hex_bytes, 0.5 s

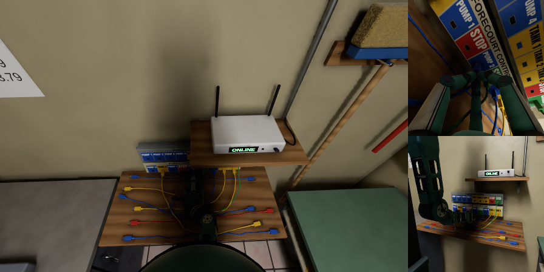R -50 780 435, -4 9 100, 86 -50 8, 1, tips 0 -8 152, 9 5 152, -7 4 151. Base. Camera 1733, 0 73 68, 100 0 0

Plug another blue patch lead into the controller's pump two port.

82A8108E0800800800FFF8007518708C98718AE73A86F8AE7FC800801
